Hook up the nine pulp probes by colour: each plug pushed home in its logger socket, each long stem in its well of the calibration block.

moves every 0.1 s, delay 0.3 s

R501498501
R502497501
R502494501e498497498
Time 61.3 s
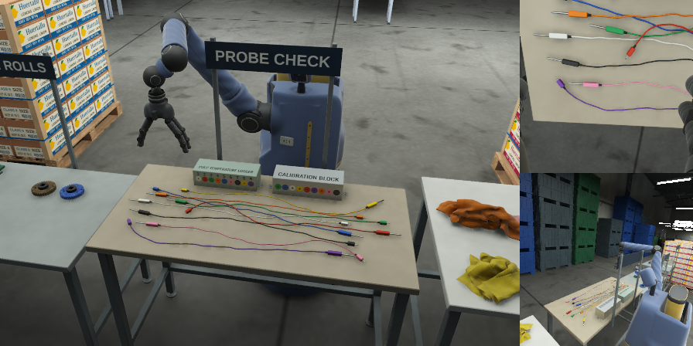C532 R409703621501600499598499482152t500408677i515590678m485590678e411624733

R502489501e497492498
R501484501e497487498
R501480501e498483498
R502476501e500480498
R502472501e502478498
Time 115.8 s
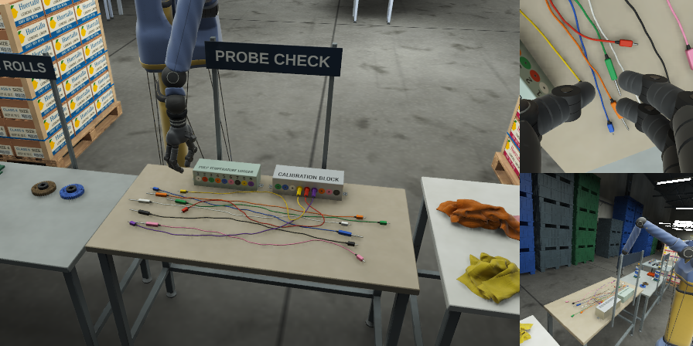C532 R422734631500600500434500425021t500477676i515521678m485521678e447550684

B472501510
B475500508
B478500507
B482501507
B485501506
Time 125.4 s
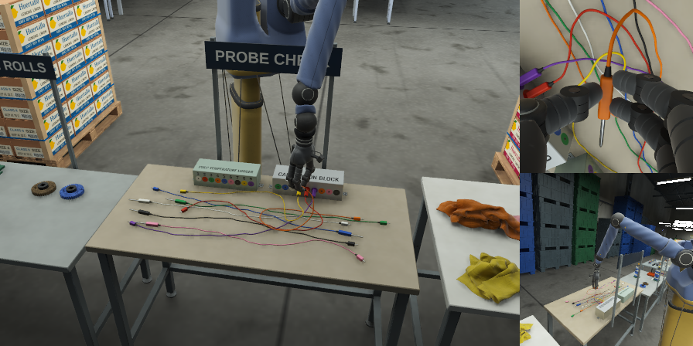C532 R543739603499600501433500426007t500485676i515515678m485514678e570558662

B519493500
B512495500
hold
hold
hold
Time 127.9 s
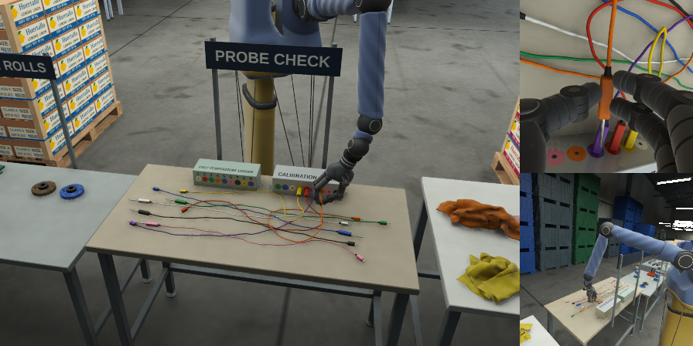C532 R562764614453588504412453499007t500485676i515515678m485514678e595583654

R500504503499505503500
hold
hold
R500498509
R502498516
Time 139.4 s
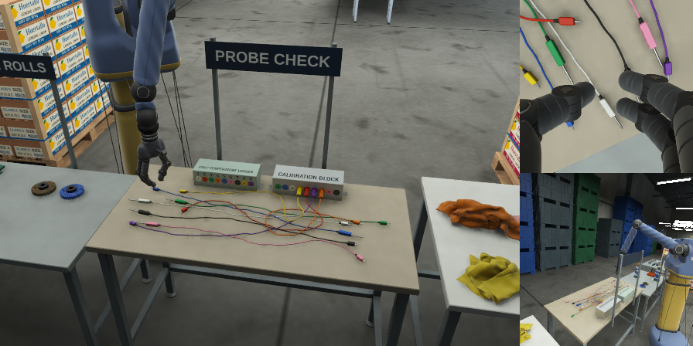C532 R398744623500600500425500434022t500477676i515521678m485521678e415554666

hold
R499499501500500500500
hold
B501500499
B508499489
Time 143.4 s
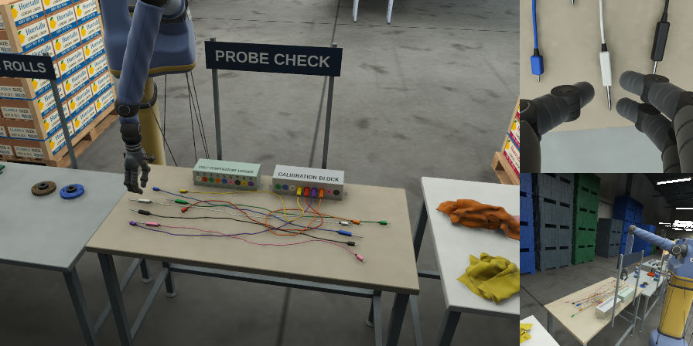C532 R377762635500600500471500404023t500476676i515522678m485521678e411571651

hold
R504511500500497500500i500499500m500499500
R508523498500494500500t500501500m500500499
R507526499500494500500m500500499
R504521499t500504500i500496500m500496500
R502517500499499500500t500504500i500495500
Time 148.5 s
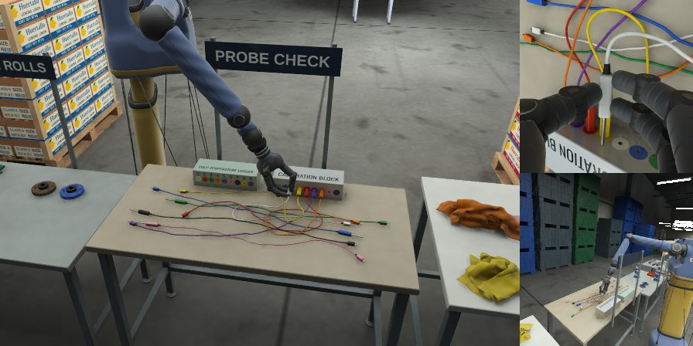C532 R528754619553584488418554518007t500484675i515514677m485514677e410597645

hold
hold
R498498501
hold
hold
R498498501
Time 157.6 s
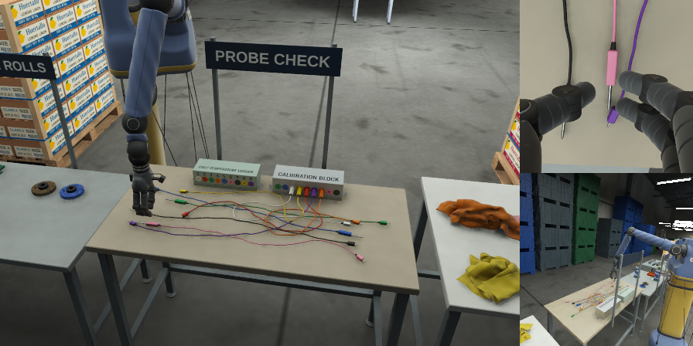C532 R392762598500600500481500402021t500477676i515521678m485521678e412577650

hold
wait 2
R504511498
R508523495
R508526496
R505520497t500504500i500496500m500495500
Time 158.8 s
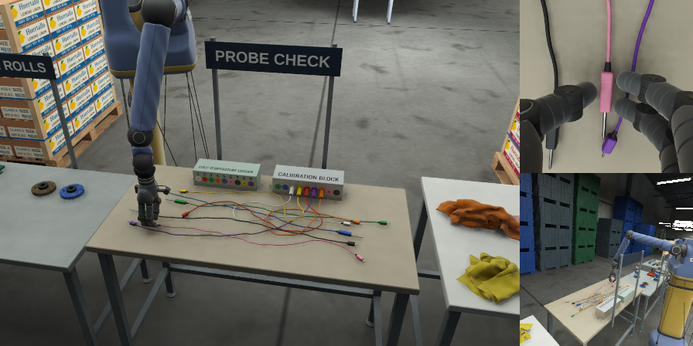C532 R396776596500600501481501402014t500481676i515517678m485517678e414590647

Rt500511495i500491496m500491496
Rt500523489i500482492m500482492
Rt500532483i500476488m500475488
hold
Rm500475488
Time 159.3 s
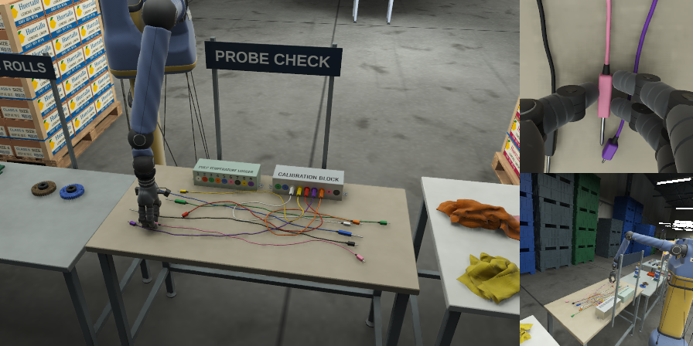C532 R396777596500600500481500402009t500482676i515514678m485514678e414590647

R500498501
R500490502500501500500
R502480503500502500500
R509470505500506500500
R516466509500510500500e495472506
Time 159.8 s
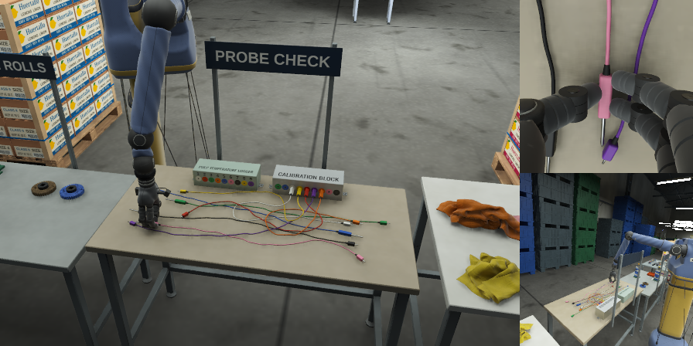C532 R396776596500600500480500402007t500484675i515514678m485514678e414589647

R521464512500513500500e492470507
R523463513500514500500
R525463512500515500500
R524464511501514500500
R519471510501512500500
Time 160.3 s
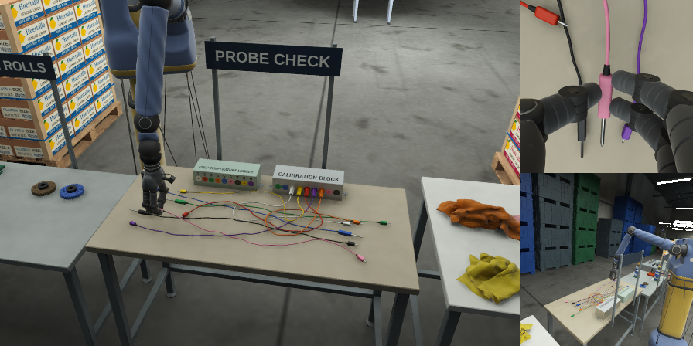C532 R405758601500600499462500407007t500484675i515514678m485514678e411570652

R513479508501509500500
R507488505
R502495501500501500500
hold
hold
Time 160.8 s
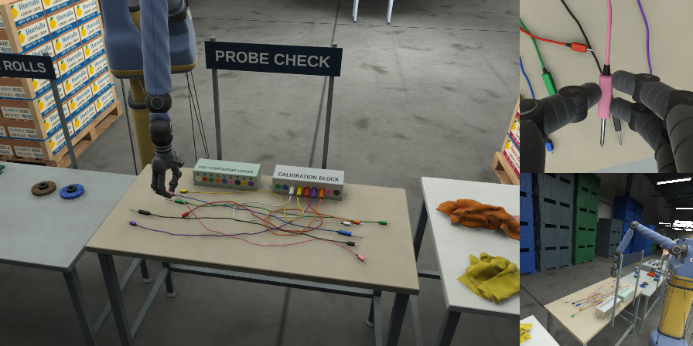C532 R414745605500600500445500416007t500484675i515514678m485514678e409557657

hold
B501500500
B504500499
B508500498
B512500497
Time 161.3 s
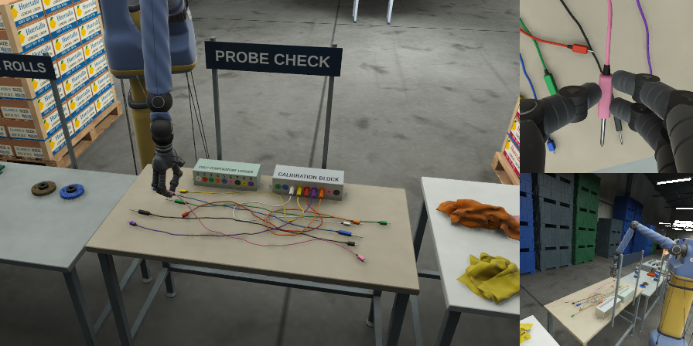C532 R414745605500600500445500416007t500484675i515514678m485514678e410557657

B516500496
B519500494
B522500493
B526500493
B530500492
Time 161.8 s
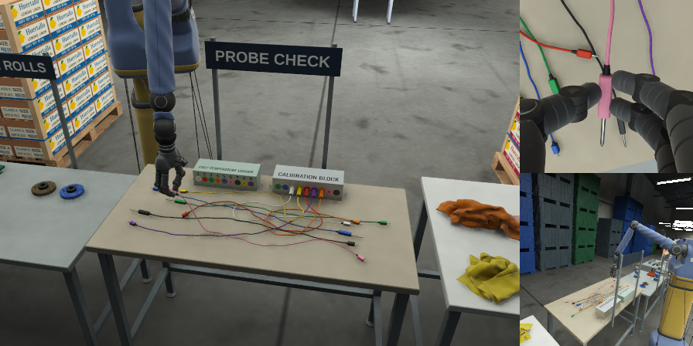C532 R417745605500600500444500417007t500484675i515514678m485514678e414557657

B534500491
B537500490
B540499489
B542499489
B545500488
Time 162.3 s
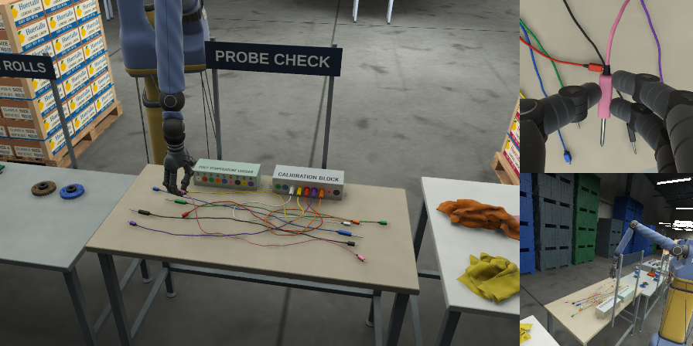C532 R426745606500600500442500419007t500484675i515514678m485514678e425557658

B549500487
B551499486
B553499485
R501499501 B556500485
B558500484
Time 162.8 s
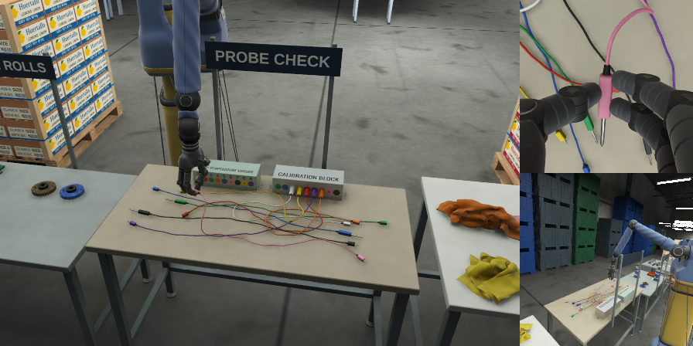C532 R440745607500600500438500422007t500484675i515514678m485514678e441557659

B560499484
B562499484
B563499483
B564499482
B566499482
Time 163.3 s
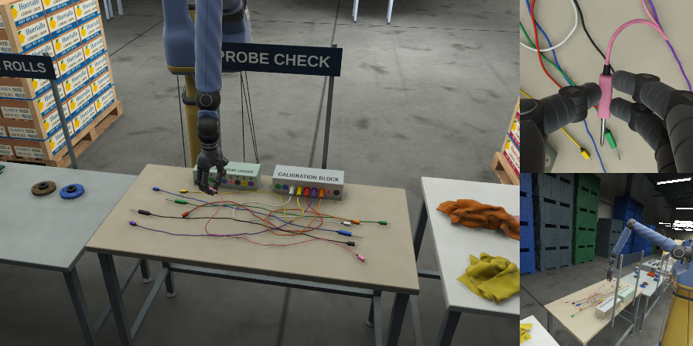C532 R458745608500600500433500426007t500484675i515514678m485514678e462557659

Ri500476488 B567499482
B567499482
B568499482
B568499481
B568499481
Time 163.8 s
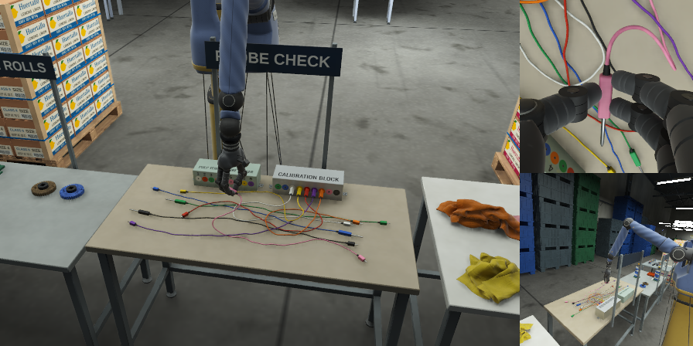C532 R478745607500600500428500430007t500484675i515514677m485514678e485557658

B568499482
B568499482
B568499481
B567499481
B566500482
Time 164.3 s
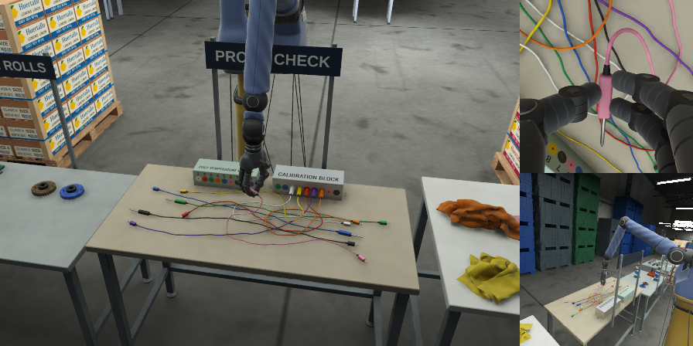C532 R498745604500600500424500436007t500484675i515514677m485514678e509557655

B565500483
B563499483
B561499483
B560499484
B559499484
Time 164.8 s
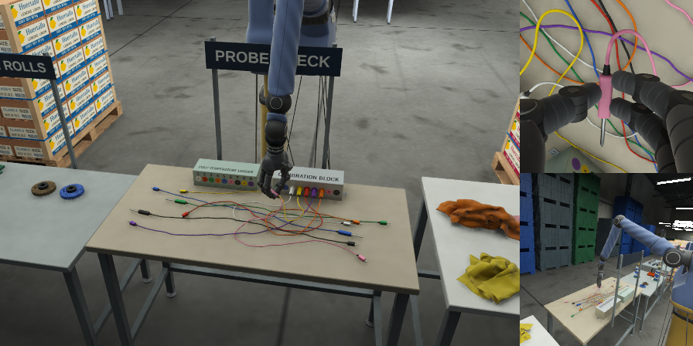C532 R517745601500600500419500441007t500484675i515514677m485514678e532557650

B556499485
B554500485
B551500486
B548499487
B546499488
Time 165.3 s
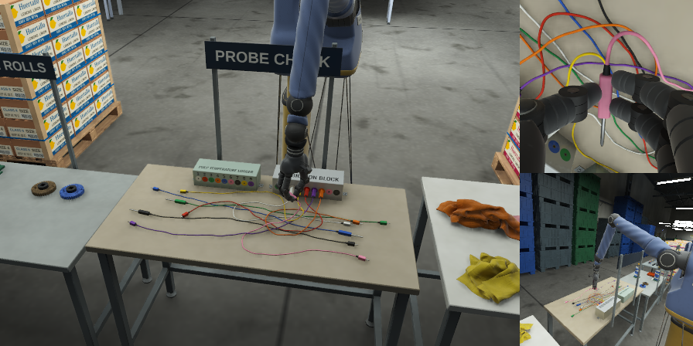C532 R534745596500600500416500446007t500484675i515514677m485514678e551557645

B543500488
B540500489
B537500490
B534500491
B530500492
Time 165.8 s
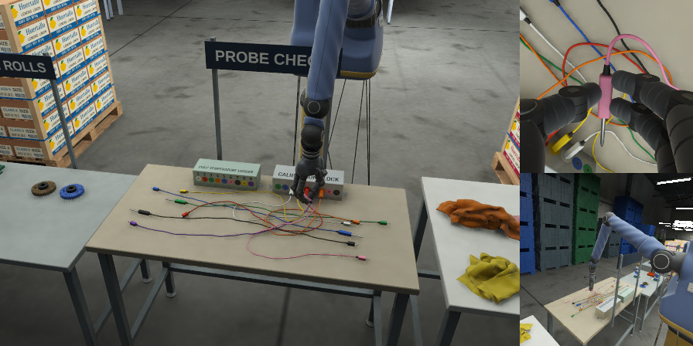C532 R547745592500600500414500450007t500484675i515514677m485514678e566557640

B527500492
B523500493
B519500495
B516500496
B513500496
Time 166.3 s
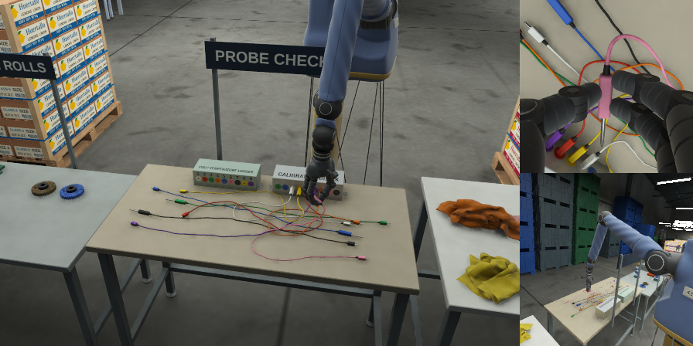C532 R555745589500600500412500453007t500484675i515514677m485514678e576557637

B508500498
B504500499
hold
hold
hold
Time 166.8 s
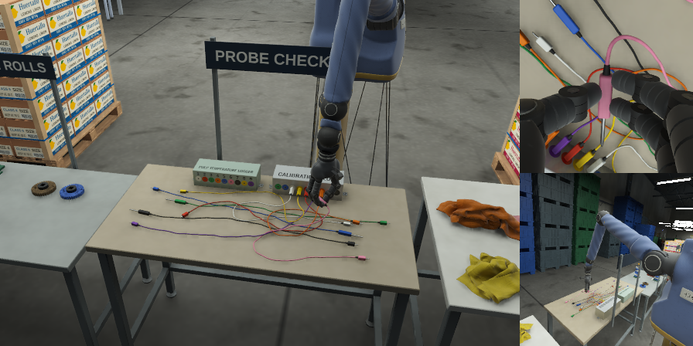C532 R558745588500600500412500453007t500484675i515514677m485514678e579557635

hold
R504501508499504503500
R507504515498508507500
R510507520497512510500
R511508522496514511500
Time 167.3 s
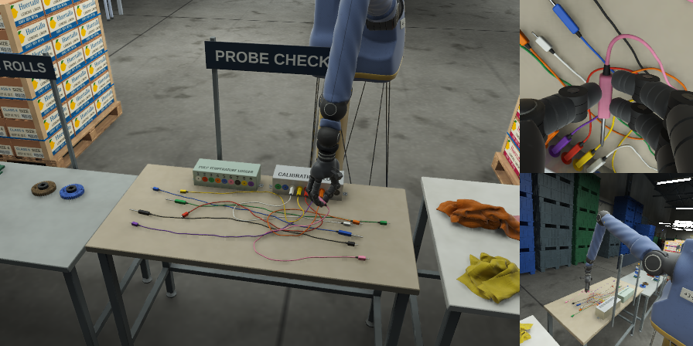C532 R558745589498600500410498455007t500484675i515514677m485514678e580557635

R512509524496514512500
R512510524497514512500
R511512522498515512500
R510514519498515513500
R510517517498515513500
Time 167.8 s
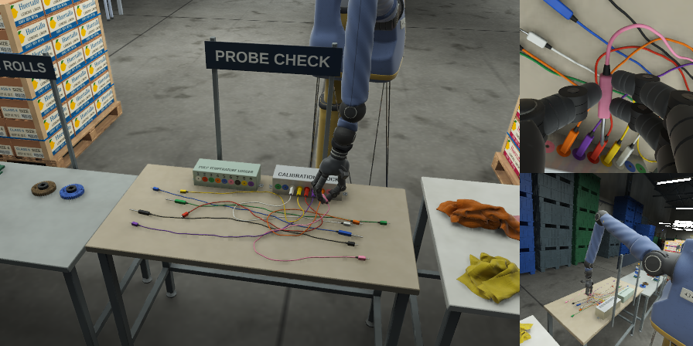C532 R563751601478597497405478479007t500484675i515514677m485514678e584559633

R509519515499515513500
R508521513500515513500
R508522511501514512500
R506519508501512510500
R504514506500509508500
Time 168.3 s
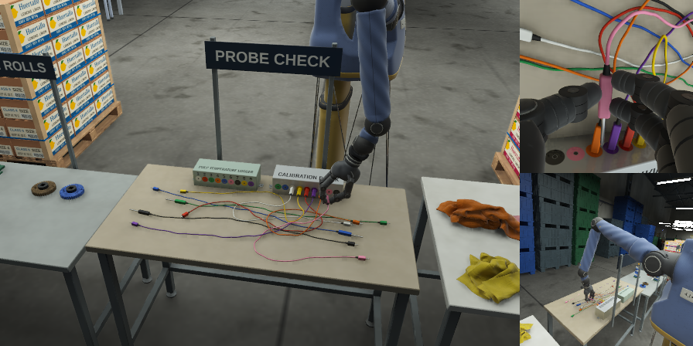C532 R568760609456590504411456507007t500484675i515514677m485514678e586576625

R502507504500505505500
R500502503
hold
hold
R501500508500499500500
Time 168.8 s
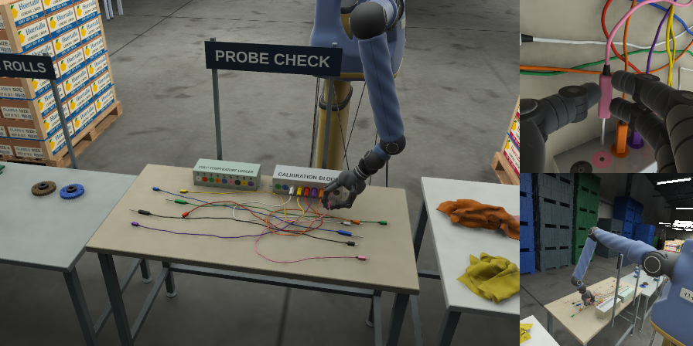C532 R570767612447584512418446518007t500484675i515514677m485514678e586590622

R502501514500498500500t500529485i500475488
R502501517500498500500
R501500515500498500500
R501500513
R501499509
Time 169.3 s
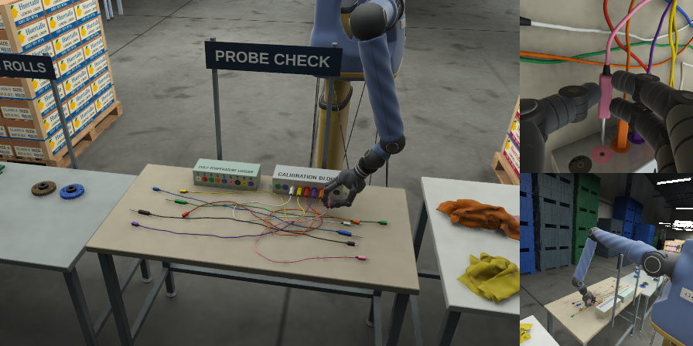C532 R570768616446584511418445517007t500484675i515513677m485514678e586591621

R501499508
R501499507
hold
hold
hold
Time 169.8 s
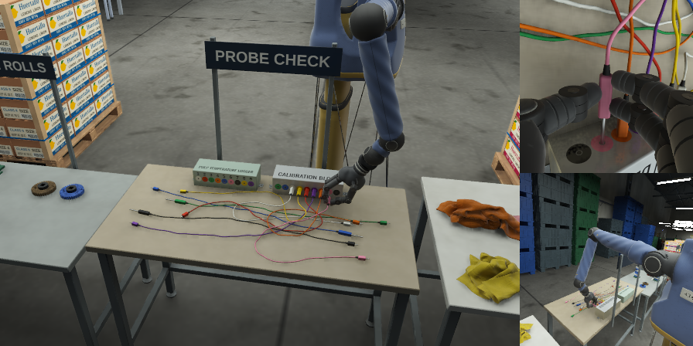C532 R571768621446584510418445516007t500484675i515513677m485514678e586591621

hold
R501498508
R502498515
R502499517
R503499517
R502499514
R502499513
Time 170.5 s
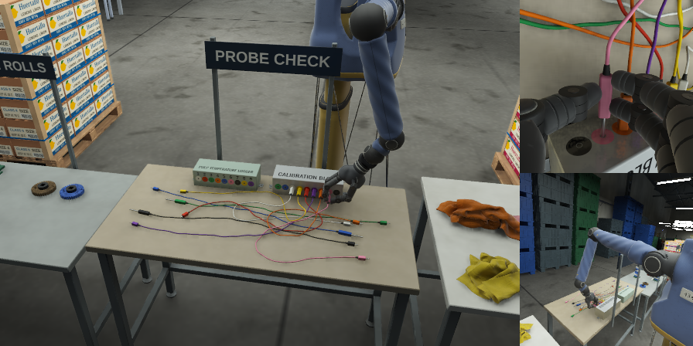C532 R572768625446584510418445516007t500484675i515513677m485514678e586591621

R502499512
R501499511
R502499511
R501499510
hold
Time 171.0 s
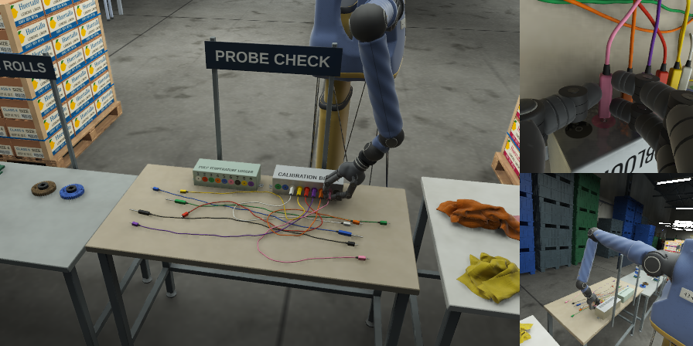C532 R573768629446584510418445516007t500484675i515513677m485514678e586591621

hold
hold
R501499504t500515494i500487495m500487495
R500499502t500501500i500499500m500499500
R500499502t500498500i500501500m500501500
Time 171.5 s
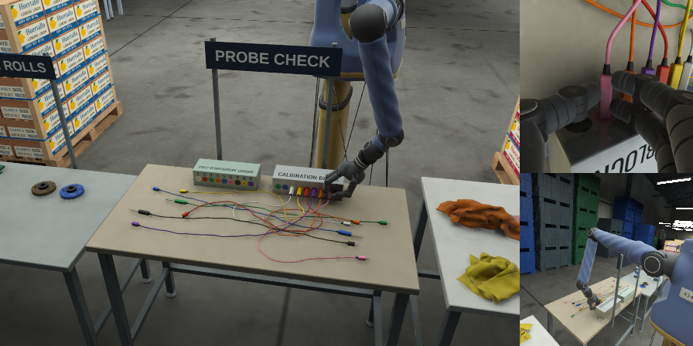C532 R573768630446584510418445516007t500484675i515514678m485514678e586591621

R500499502t500497500i500503500m500503500
Rt500497499i500503499m500503499
Ri500503499m500503499
hold
R500497500t500499500i500503500m500503500e495503501
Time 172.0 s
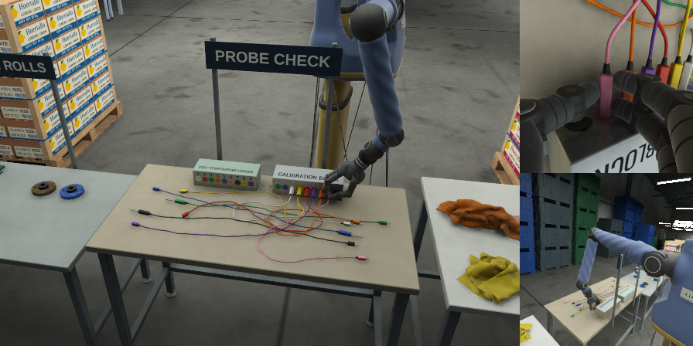C532 R573768631446584510418445516013t500481676i515516678m485516678e586591621

R503489497t500499501i500503501e496496502
R506481493500501499500t500499501m500502501
R506479490499505498500t500499501
R504481489499509497500
R502484487498513496500t500499500
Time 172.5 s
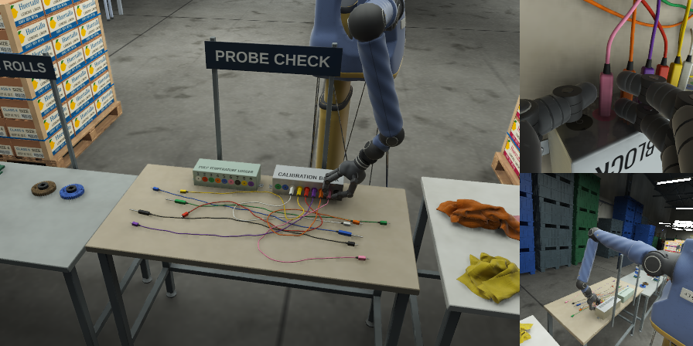C532 R574766629447584510418446516019t500478676i515520678m485520677e585588622

R501485486497517495500
R500486485497519494500
R500486485497518494500
R500488486497518495500
R501491485496518495500
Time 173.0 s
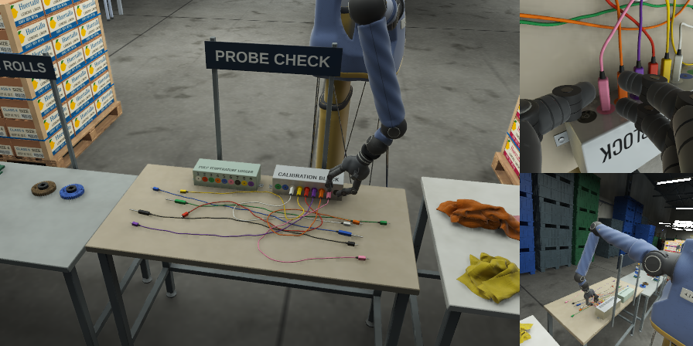C532 R576757622456588518420452536021t500477676i515521678m485521678e584575626

R501494484495518495500
R501496483494518496500
R501499483494518497500
R501502484494518497500
R501504483494518497500
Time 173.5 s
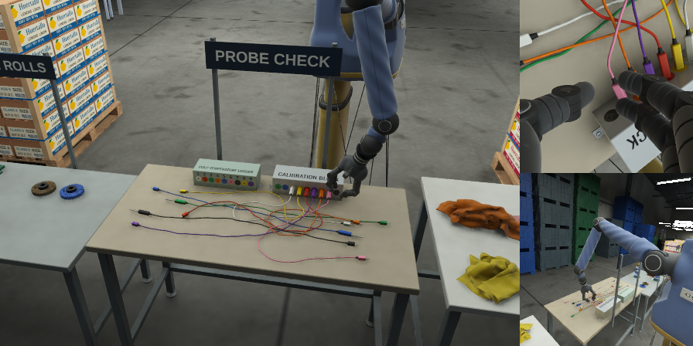C532 R577753613471593524434463565021t500477676i515521678m485521678e580569630

R502504483493518498500
R502504483493518498500
R502504483493518498500
R501504483493518498500
R502504483493518498500e489512501
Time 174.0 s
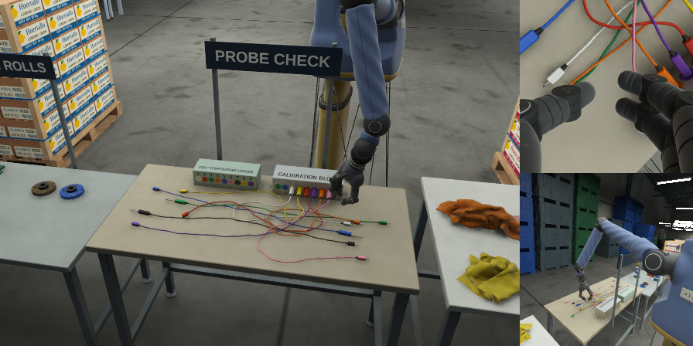C532 R579755603484596521459474587021t500477676i515521678m485521678e575570632

R502505483493517498500
R502505483493517498500
R502504483493518498500
R502504483493518498500
R502504483493518498500
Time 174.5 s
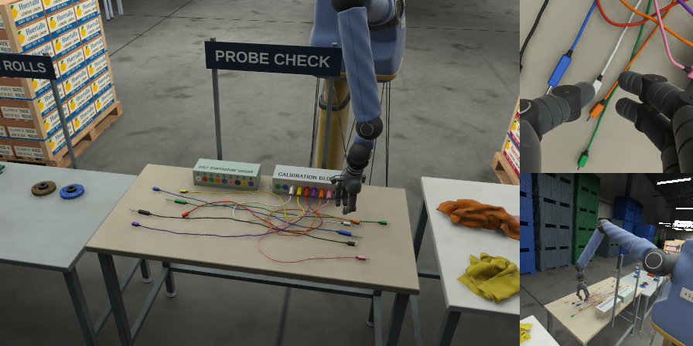C532 R580758592493599514490486598021t500477676i515521678m485521678e570574633

R502504484493517498500
R501503486494515499500
R502502489495511499500
R501501496497506499500
hold
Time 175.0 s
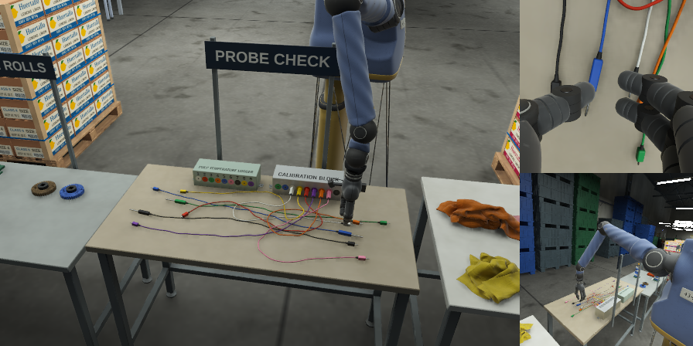C532 R581761582499600503523497597021t500477676i515521678m485521678e566577634

hold
R500498501
R500500501
R498511503500502500500
R496522504500503500500
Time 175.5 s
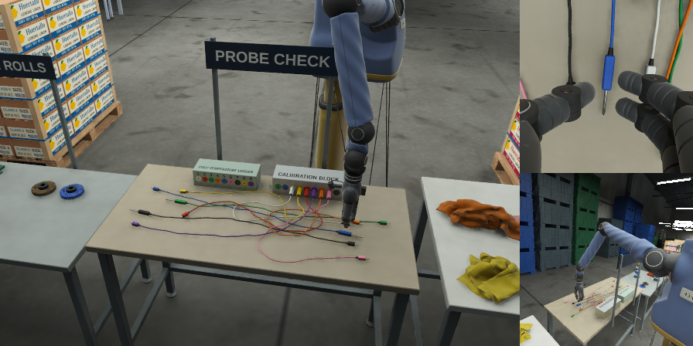C532 R582762580500600500531500595021t500477676i515521678m485521678e565577634

R496524504500503500500
R497520503t500503500i500496500m500495500
R499516502t500504500i500495500
R499513502t500504500i500495500m500494500
R500508502t500504501i500495500m500494500
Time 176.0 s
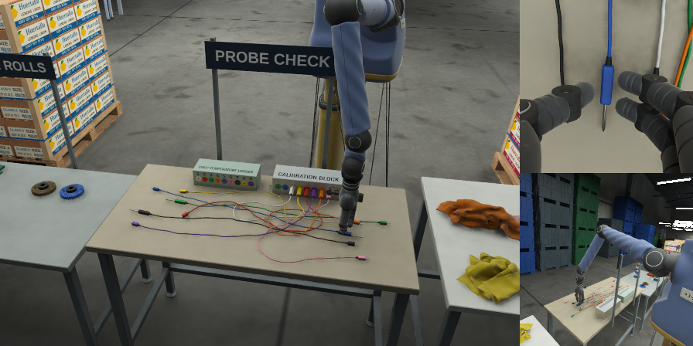C532 R580772581500600500534500594020t500477676i515520678m485520678e567585631

Rt500504501i500495500m500494500
Rt500499500i500495500m500500499
Rt500506497i500495498m500495498
Rt500519491i500486493m500486493
Rt500530484i500479489m500477489
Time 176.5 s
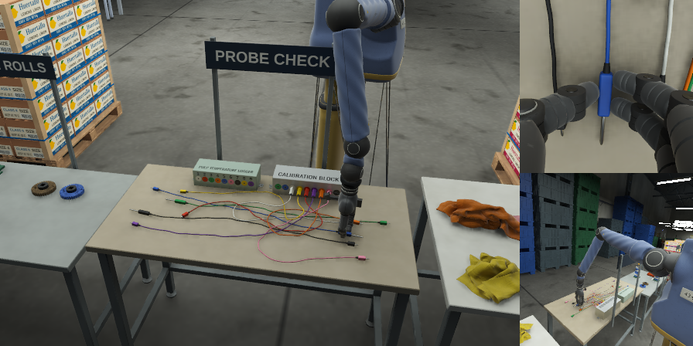C532 R580776581500600500534500594011t500481677i515515679m485515679e568588629

Rt500532483i500477488m500475488
hold
R500497501t500530484
R500489500
R498478498500498500500i500477489e495493504
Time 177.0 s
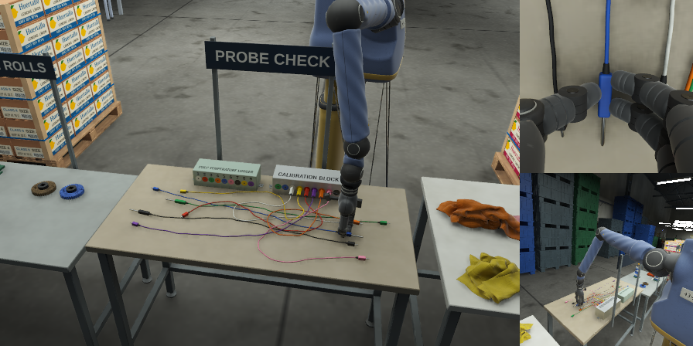C532 R580776581500600500534500594007t500483675i515513677m485513677e569588629

R493472491500493500500
R490471485500487500500
R486471480500484500500
R486472478500483500500
R485471477500483500500
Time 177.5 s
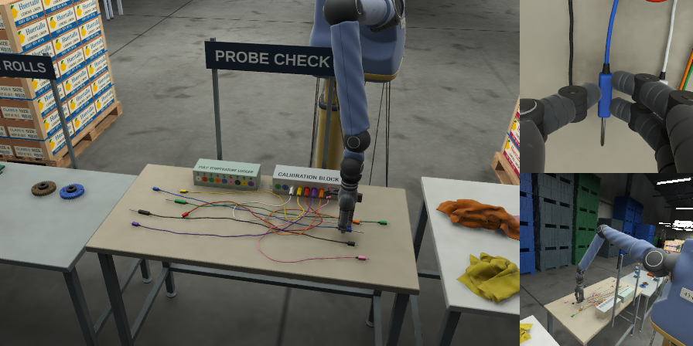C532 R577766577500600500524500597007t500484675i515513677m485513677e567581632

R486471477500483500500
R485471478500482500500
R485471478500482500500
R486471478500483500500
R486472479500484500500
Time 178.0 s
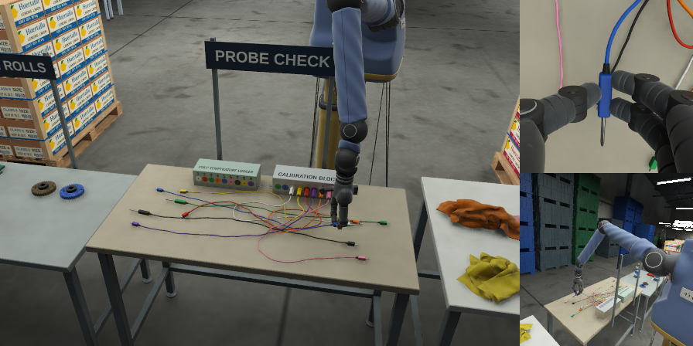C532 R569751564500600500491500600007t500484675i515513677m485513677e569573634

R489477482500486500500
R492482487499490500500e503504497
R495490494499495501500e501507497
R498495499
hold
